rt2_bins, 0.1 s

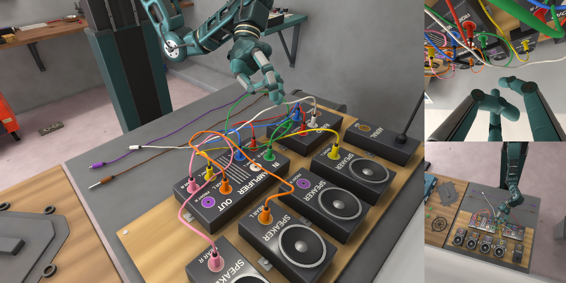R 568 16 181, 81 -28 -52, 57 62 54, 24, tips 0 29 106, 14 8 152, -14 8 152. Base. Camera 851 -366 436, -63 48 -61, 65 76 -8

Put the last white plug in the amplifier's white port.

0 114 114 129 113 141 135 214 128 128 128 128 128 128 128 128 128 128 128 128
